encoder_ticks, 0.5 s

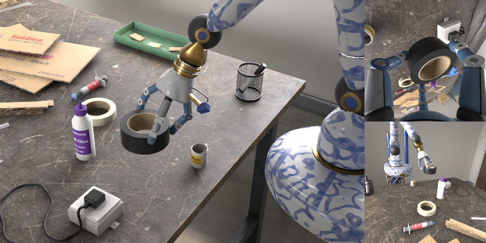R joints 8 13 35 126 8 20 -29, 451 223 180, 30 32 -90, 61 66 44, 102, tips 0 -44 148, 61 23 148, -63 25 148. Torso joints 531. Camera -119 1014 904, 43 -68 -59, -84 -54 1
2136,2192,2444,3479,2135,2273,1721,102,0,-44,148,61,23,148,-63,25,148,531

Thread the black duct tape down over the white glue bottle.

1976,2286,2276,3197,1967,2440,2018,87,0,-41,147,26,17,148,-28,17,148,531
